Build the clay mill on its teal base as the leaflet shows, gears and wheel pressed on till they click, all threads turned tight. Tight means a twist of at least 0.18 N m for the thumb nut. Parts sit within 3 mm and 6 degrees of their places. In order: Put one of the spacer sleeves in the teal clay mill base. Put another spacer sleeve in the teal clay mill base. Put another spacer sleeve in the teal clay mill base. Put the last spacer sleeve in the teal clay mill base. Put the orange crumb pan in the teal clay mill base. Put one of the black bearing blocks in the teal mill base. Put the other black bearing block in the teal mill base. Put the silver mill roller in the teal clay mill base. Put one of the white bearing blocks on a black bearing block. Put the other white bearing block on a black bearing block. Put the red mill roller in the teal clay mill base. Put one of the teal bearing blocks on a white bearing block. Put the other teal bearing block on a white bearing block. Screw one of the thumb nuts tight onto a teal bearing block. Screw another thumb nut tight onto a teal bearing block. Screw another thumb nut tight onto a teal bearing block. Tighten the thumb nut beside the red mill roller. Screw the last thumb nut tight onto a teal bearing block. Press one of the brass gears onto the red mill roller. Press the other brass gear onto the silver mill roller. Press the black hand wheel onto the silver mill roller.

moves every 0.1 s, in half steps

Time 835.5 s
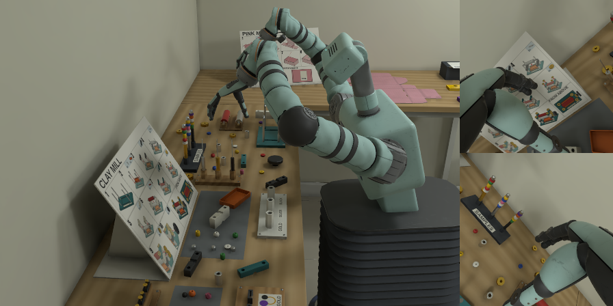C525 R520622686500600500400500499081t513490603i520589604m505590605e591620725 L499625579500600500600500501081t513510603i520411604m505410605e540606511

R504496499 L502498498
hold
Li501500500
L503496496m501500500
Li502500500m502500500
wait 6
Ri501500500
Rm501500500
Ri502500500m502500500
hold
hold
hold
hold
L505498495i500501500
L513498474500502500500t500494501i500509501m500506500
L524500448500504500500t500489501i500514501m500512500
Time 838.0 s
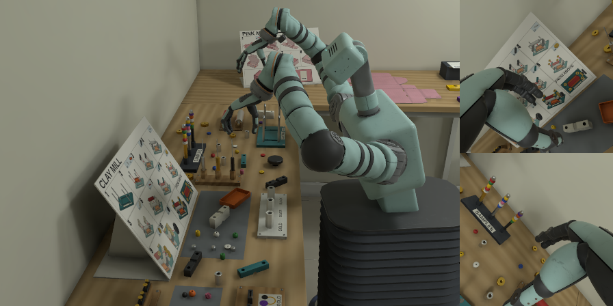C525 R520622686500600499400500499081t513490603i520589604m505590605e591620725 L509629557499600500599501490049t513492605i520432606m505430605e551612491

L542516408500518498500t500495500i500503500m500505500e568544421
L542516406500516500500t500496500m500503500
L542516406498516500500t501488499i500508499m500506499
L544516407498518498500t500499500i500501500m500501500
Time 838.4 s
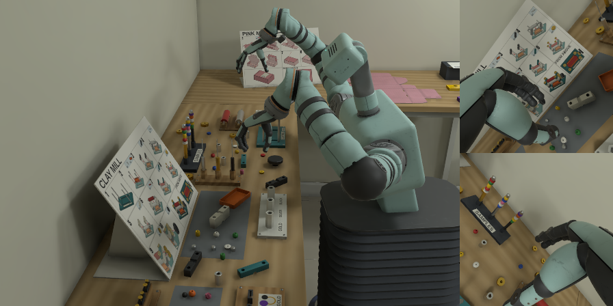C525 R520622686500600499400500499081t513490603i520589604m505590605e591621725 L517633537499600500597501477034t513483604i520437605m505436605e570620474

L542516408500518498500t500501500
L542514408500516498500
L541514410498516500500
L541516412498516500500
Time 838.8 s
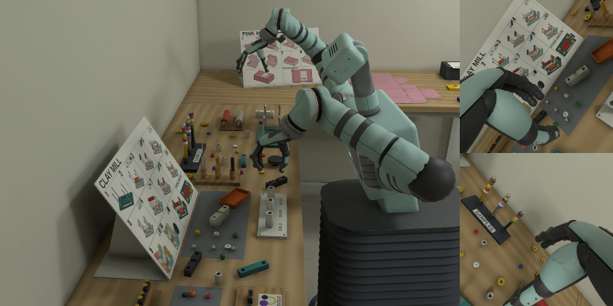C525 R520622686500600500400500499081t513490603i520589604m505590605e591620725 L526637517500600500594500465040t513487605i520435606m505434605e602618468

L534514427500514500500
L524510446500510500500
L514506470498506500500
hold
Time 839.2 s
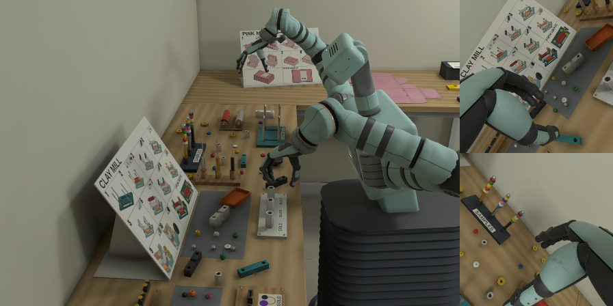C525 R520622686500600500400500499081t513490603i520589604m505590605e591620725 L530639507499600501591501459040t513487605i520435606m505434605e616617471

hold
hold
hold
hold
L502496498
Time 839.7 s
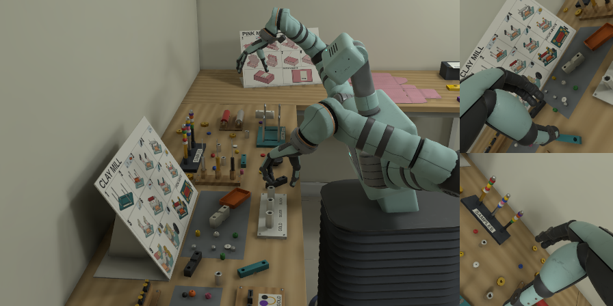C525 R520622686500600500400500499081t513490603i520589604m505590605e591620725 L530639507500600500591500459040t513487605i520435606m505434605e616617471

L504494499
L504496501
hold
hold
hold
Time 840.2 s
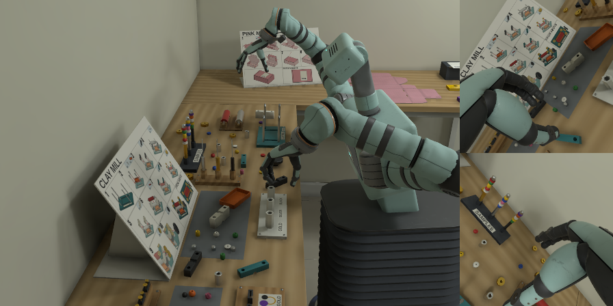C525 R520622686500600500400500499081t513490603i520589604m505590605e591620725 L531639507500600500591500459040t513487605i520435606m505434605e617617471

B499507498
B498518496
B496531493
B494542490
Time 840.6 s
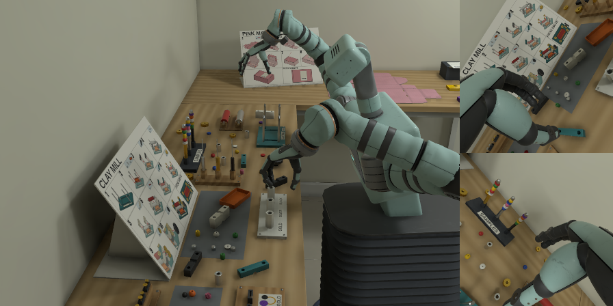C525 R523623679500600499400500501081t513490603i520589604m505590605e593620718 L530639500500600500590500457040t513487605i520435606m505434605e616617464

B493551488
B493557486
B493561485
B493561485
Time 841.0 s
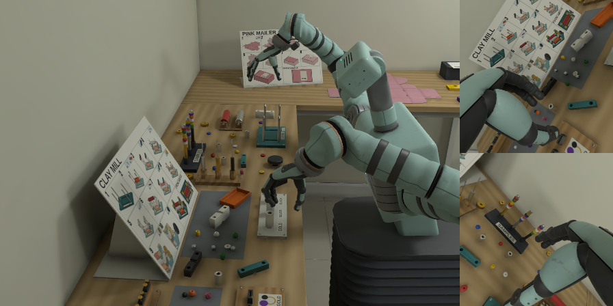C525 R530622657500600500400500505081t513490603i520589604m505590605e602620696 L530639478500600500589500454040t513487605i520435606m505434605e614617440

B493560486
B493554487
B494547489
B495537492
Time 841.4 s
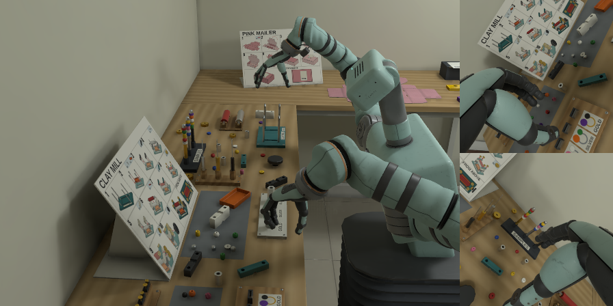C525 R535622637500600500400500509081t513490603i520589604m505590605e609620673 L528639458500600501587501450040t513487605i520435606m505434605e610617417

B497525494
B499511497
hold
hold
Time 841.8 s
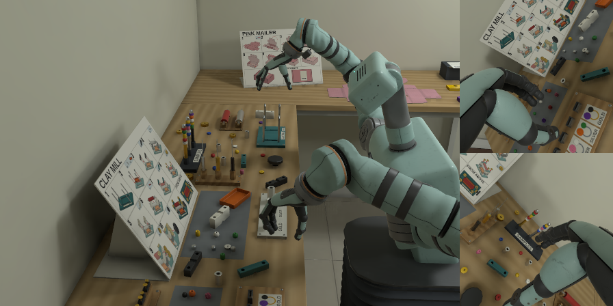C525 R536623635500600500400500510081t513490603i520589604m505590605e610621666 L527639456500600500586500450040t513487605i520435606m505434605e609617410

hold
hold
hold
hold
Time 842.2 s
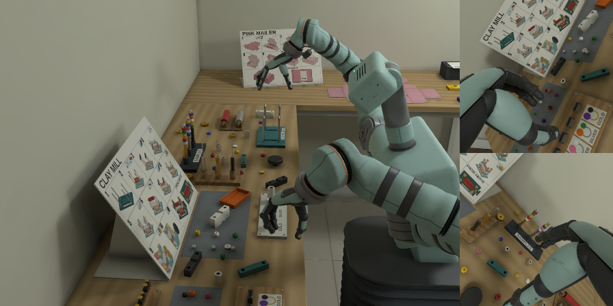C525 R536622634500600500400500509081t513490603i520589604m505590605e610620666 L528639455500600500586501450040t513487605i520435606m505434605e609617411

hold
L502496502
hold
Rt500501500i500497501m500499500
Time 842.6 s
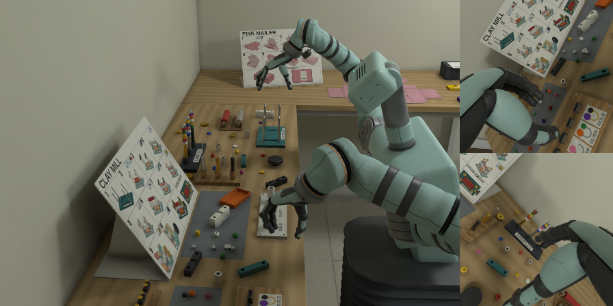C525 R536622634500600500400500509081t513490603i520589604m505590605e610620666 L528639455500600500586500450040t513487605i520435606m505434605e609617411

R520508504t500506501i500491501m500493500
R539526509t500511501i500486501m500488500
R519550516500502500500t500515501i500488500m500488500
R480572519t500513500i500490500m500488500
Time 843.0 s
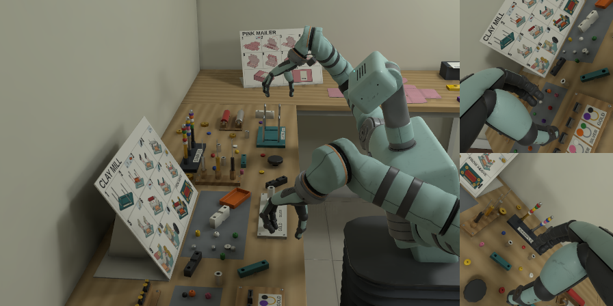C525 R539631637500600500401500510061t513503605i520574605m505577605e608632670 L528639455500600500586500450040t513487605i520435606m505434605e609617411

R446576516t500511500i500489500m500488500
R428568513t500505500i500496500m500489500e473524501
R422562512t500505500i500496500m500495500e467520500
R419560511t500504500i500497500m500497500e462520499
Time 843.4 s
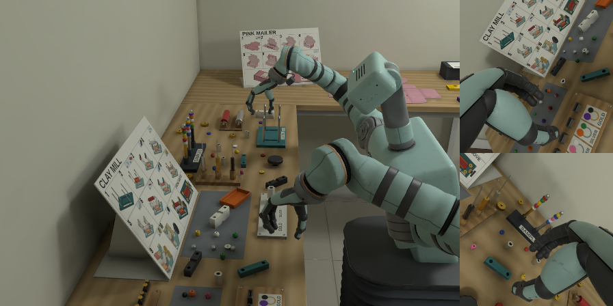C525 R523646640501600500401501510043t513511605i520567606m505566605e603638671 L527639455500600500586500450040t513487605i520435606m505434605e609617411

R418556513t500501500i500499500e446534494
R418558513t501516498i499491499m500491498
R417562511t500502500i500499500m500499500
R419566509
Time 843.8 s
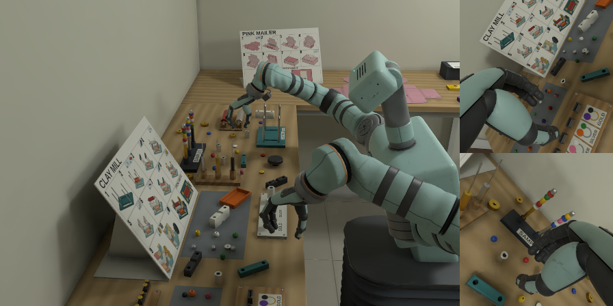C525 R505660643501600499401501510031t513518604i519562605m505562605e590648669 L528639455500600500586500450040t513487605i520435606m505434605e609617411

R429572507
R442580505e456572475
R460576505
R481562505
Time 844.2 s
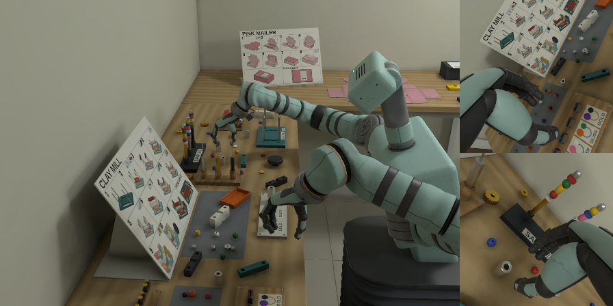C525 R493677644501600500401501510037t513515605i520564606m505564605e581661665 L527639455500600500586500450040t513487605i520435606m505434605e610617411

R494538501
hold
R502500500
hold
hold
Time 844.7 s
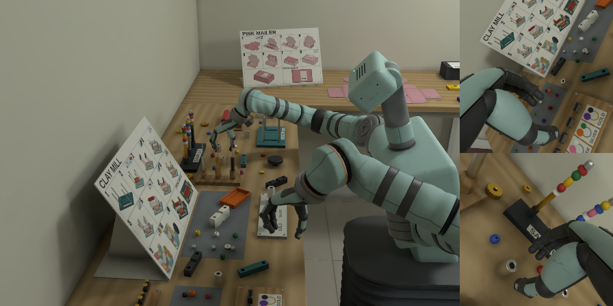C525 R493681644500600500401500510037t513514605i520564606m505564605e581665664 L528639455500600500586500450040t513487605i520435606m505434605e610617411

hold
hold
R504492499
hold
hold
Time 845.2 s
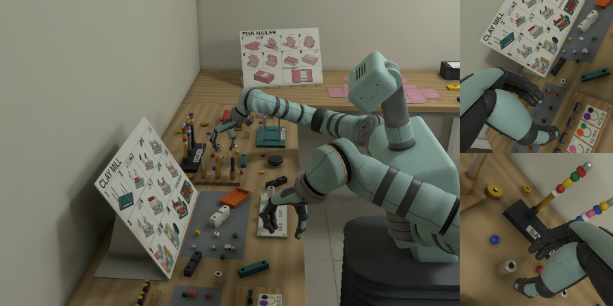C525 R493680644500600500401500510037t513514605i520564606m505564605e581664664 L528639455500600500586500450040t513487605i520435606m505434605e609617411

hold
R500520490t500504500i500495500m500496500
R498540479t500505500m500495500
R499538486t500501500i500499500m500499500
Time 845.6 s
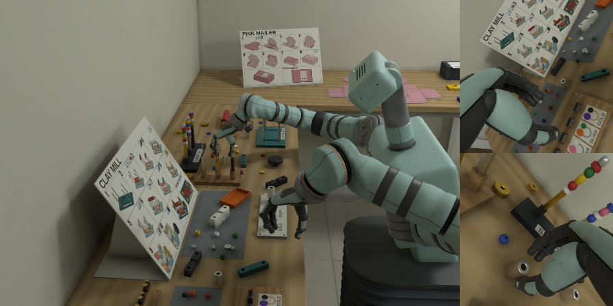C525 R492686641500600500401500510030t513518605i520560606m505561605e581667663 L528639455500600500586500450040t513487605i520435606m505434605e609617411

R501526496t501514497i499493498m500493498
R502512500500498502500t500502500i500499500m500498500
Rt501511498i500493499m500494499
Rt499495501i501502501m500502501
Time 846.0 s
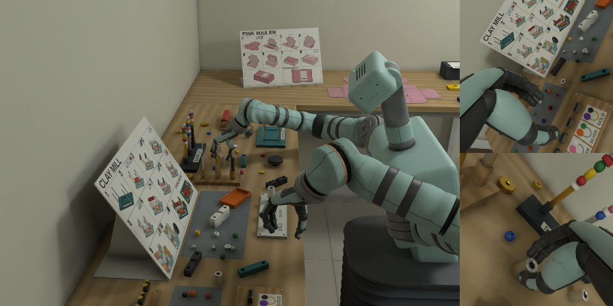C525 R492689641500600500400500509018t513526603i520556605m505556605e582669663 L528639455500600500586500450040t513487605i520435606m505434605e610617411

hold
hold
Rt500502500i500496500m500497500
Rt500505500i500494500m500495500
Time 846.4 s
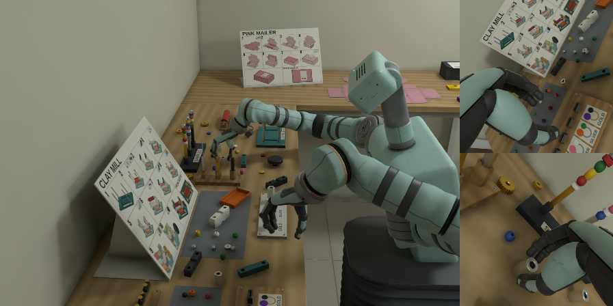C525 R492689641500600500400500509023t513522604i520556606m505557605e582669663 L528639455500600500586500450040t513487605i520435606m505434605e609617411

Rt500505500i500494500m500495500
Rt500504500i500495500m500495500
Rt500504500m500495500
Rt500502499i500497499m500499499
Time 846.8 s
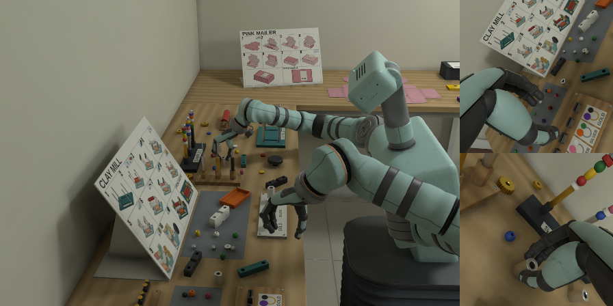C525 R492689641500600500400500509013t513526605i520551606m505552606e582669663 L528639455500600500586500450040t513487605i520435606m505434605e609617411

Rt501509497i499494498m500497498
Rt502516495i498491497m500494497
Rt502517494i498491497m500493497
Rt502517494i498490496m500492497
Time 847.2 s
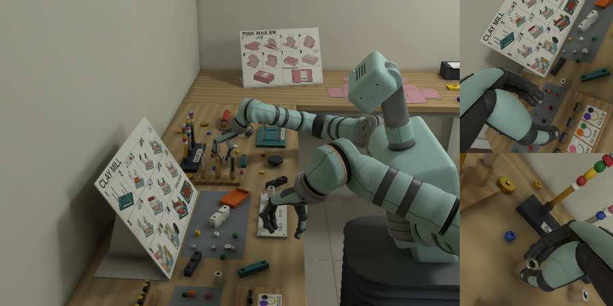C525 R492689641500600500400500509010t513528604i520551606m505551604e582669663 L528639455500600500586500450040t513487605i520435606m505434605e609617411

Ri498489496
hold
hold
R502484498
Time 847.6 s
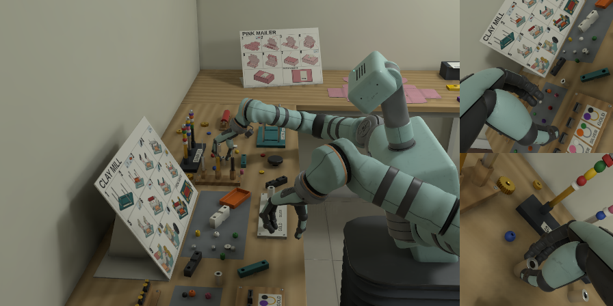C525 R492689641500600500400500509010t512528604i520550605m506551605e582669663 L528639455500600500586500450040t513487605i520435606m505434605e609617411

R506468501
R527456519
R552448538
R568446551e562462530
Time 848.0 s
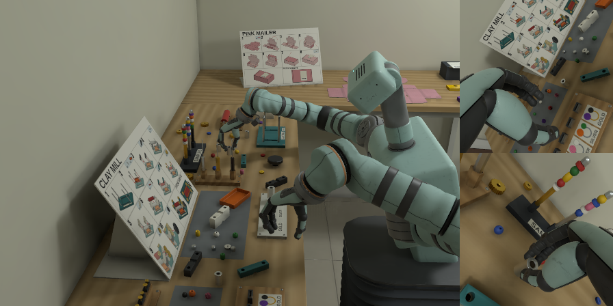C525 R500679647499600500400499509010t512528604i520550605m506551605e587663667 L527639455500600500586500450040t513487605i520435606m505434605e610617411

R573450556e570462527
R574454559e571466522
R575454557e568476515
R577456557e561488509
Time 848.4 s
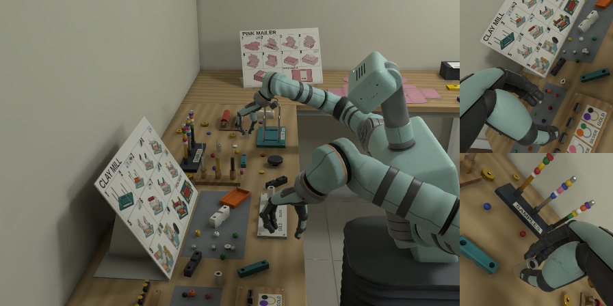C525 R515669659499600500400499509010t512528604i520550605m506551605e603656672 L528639455500600500586500450040t513487605i520435606m505434605e609617411

R578456559e556506504
R578458559e544510502
R578460561e543514500
R578464561e539514499
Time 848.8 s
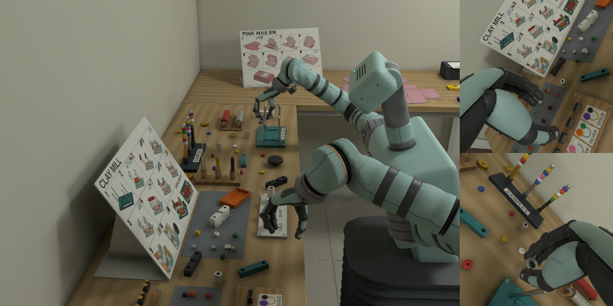C525 R532661672498600499400498509010t512528604i520550605m506551605e614659672 L528639455500600500586500450040t513487605i520435606m505434605e609617411

R576462559e537506499
R564474549e525508499
R548484536
R529492520
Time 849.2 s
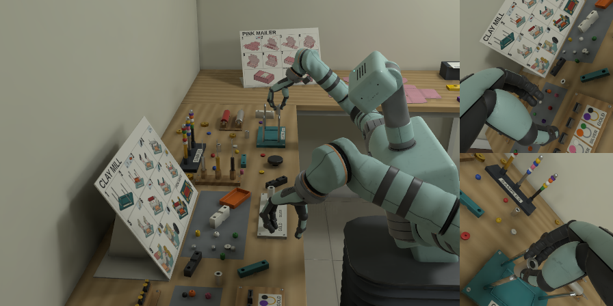C525 R544657682499600499400499509010t512528604i520550605m506551605e621661672 L528639456500600500586500450040t513487605i520435606m505434605e609617411

hold
hold
R502496500t503517494m499493497
hold
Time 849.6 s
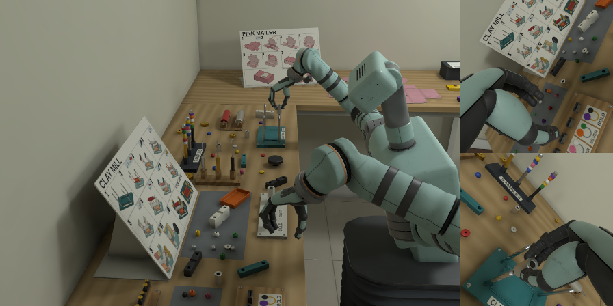C525 R545656682499600500400500509010t512528604i520550605m505551605e621661672 L527639455500600500586500450040t513487605i520435606m505434605e609617411

R504500499500502502500
R504504499497502506500
R502506500
R502506500
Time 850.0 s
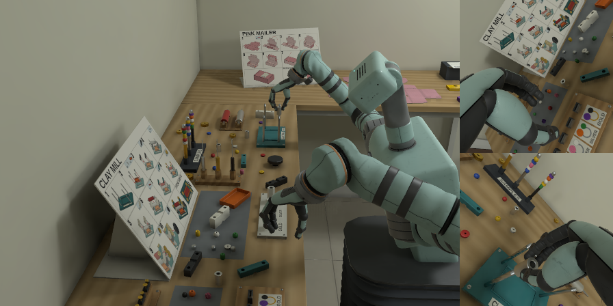C525 R545658682497600498401497510010t513528604i520550605m505551605e622664671 L528639456500600500586500450040t513487605i520435606m505434605e609617411

R502508498
R502508498
R502508498
R502508498
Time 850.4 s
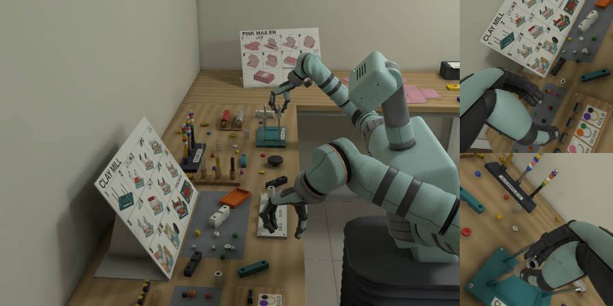C525 R545660682497600498401497510010t513528604i520550605m505551605e622666671 L528639455500600500586500450040t513487605i520435606m505434605e609617411

R502508498
R502506498
R502502498
hold
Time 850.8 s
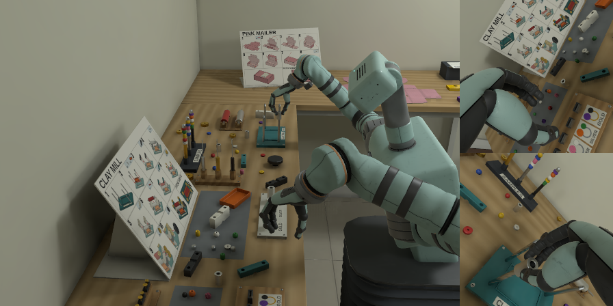C525 R545662682497600498401497510010t513528604i520550605m505551605e622667670 L528639455500600500586500450040t513487605i520435606m505434605e609617411

R502498500
hold
R502500498498500502500
R502520500487498502500
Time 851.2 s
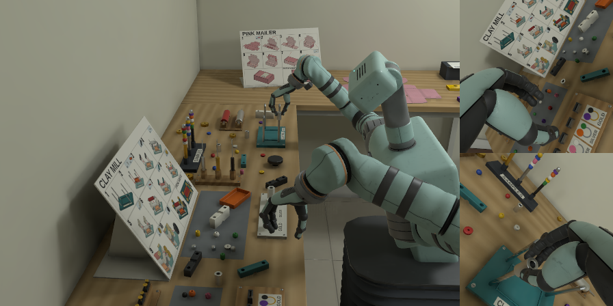C525 R545663682497600496401497510010t513528604i520550605m505551605e623668670 L528639455500600500586500450040t513487605i520435606m505434605e609617411

R501544504476498500500
R503562507469500500500e498546487
R503570505467500500500e497554483
R501568504467500500500
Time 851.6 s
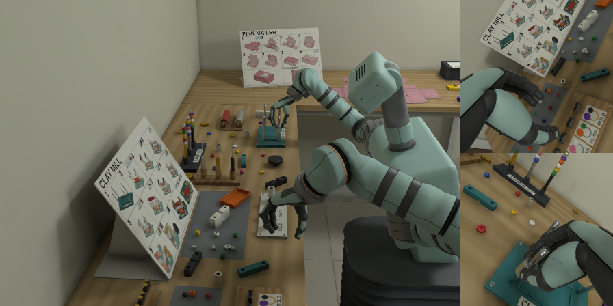C525 R545677682497596473400499510010t513528604i520551605m505551605e623677668 L527639455500600500586500450040t513487605i520435606m505434605e609617411

R501558504471500501500
R504542503484500501500
R502526500494500499500
R502512500
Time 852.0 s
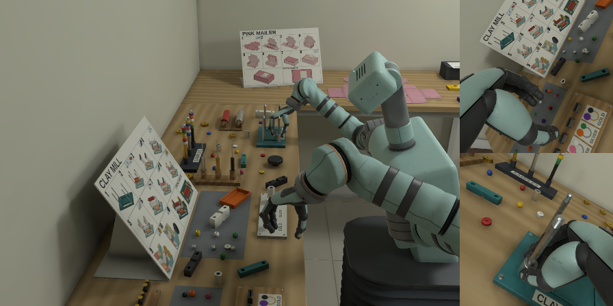C525 R545686683497593463400501510010t513528604i520551606m505551605e623682665 L528639455500600500586500450040t513487605i520435606m505434605e609617411

hold
hold
Rt501513496i498492497m500495498
R502496500t500504499i499497499m500498499
R502494500t500499500i500501500m500501500
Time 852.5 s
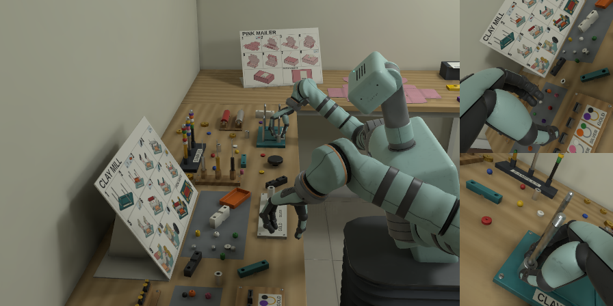C525 R545686683497593463400501510012t513527604i520552606m505551604e623683665 L528639455500600500586500450040t513487605i520435606m505434605e609617411

Rt500499500i500501500
R502494498t500498500i500502500m500502500
R502492498t500498500i500502500m500503500
R502482498t500494500i500507499m500506500
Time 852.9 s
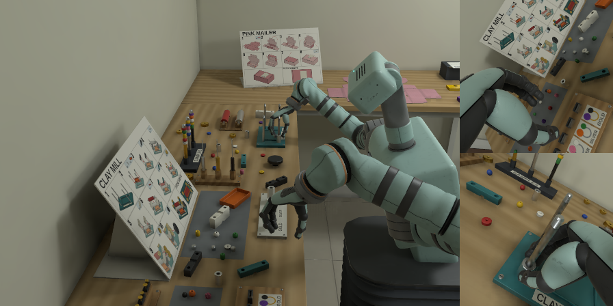C525 R545685683497593463400501510017t513524604i520554606m505554604e623682666 L528639456500600500586500450040t513487605i520435606m505434605e609617411

R502468498t500489500i500511499m500511500
R501442494m500510501e493466513
R501420486e493454517
R493412470506504499500
